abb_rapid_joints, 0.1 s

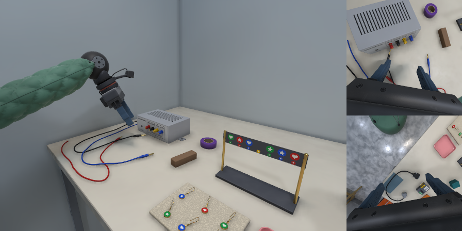R joints 87 21 -103 109 82 -78 89, 635 85 252, 0 0 -100, 0 100 0, 110. L joints -22 23 55 108 50 -88 144, 365 808 101, 45 0 -89, 1 -100 0, 70. Torso joints 840. Camera 415 179 307, 16 94 -31, 98 -18 -2
T_ROB_R: MoveAbsJ [87.0,21.2,-102.8,109.5,82.3,-77.8,89.4], vmax, fine, tool0;
T_ROB_R: g_MoveTo 110.0;
T_ROB_L: MoveAbsJ [-22.0,23.1,55.1,107.6,49.8,-88.2,143.7], vmax, fine, tool0;
T_ROB_L: g_MoveTo 70.0;
Set_torso [839.9];

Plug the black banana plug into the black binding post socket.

T_ROB_R: MoveAbsJ [87.0,21.3,-102.8,109.5,82.3,-77.8,89.4], vmax, fine, tool0;
T_ROB_L: MoveAbsJ [-20.7,23.9,54.7,103.0,50.1,-85.1,140.9], vmax, fine, tool0;
T_ROB_L: g_MoveTo 33.5;
